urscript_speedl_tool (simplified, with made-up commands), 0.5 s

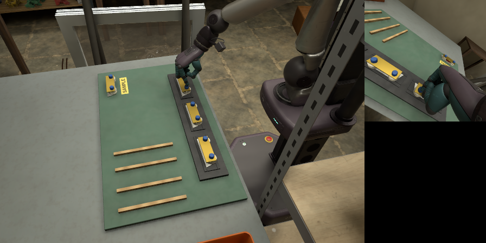R 24 665 785, 4 99 -11, -96 1 -27, 0, tips 21 44 80, 17 48 125, 6 43 75, -10 40 67, -22 38 59. Base. Camera 737, 1 75 66, 100 -1 0

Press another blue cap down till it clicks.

speedl(in_tool([-0.003, -0.001, 0.032, 0.00, 0.00, 0.00]), a=5)
rq_move(255)
set_thumb([0.000, 0.000, 0.000])
set_index([0.000, 0.002, 0.000])
set_middle([0.000, 0.000, 0.000])
set_ring([0.000, 0.000, 0.000])
set_little([0.000, 0.000, 0.000])
set_base([0.000, 0.000, 0.000])
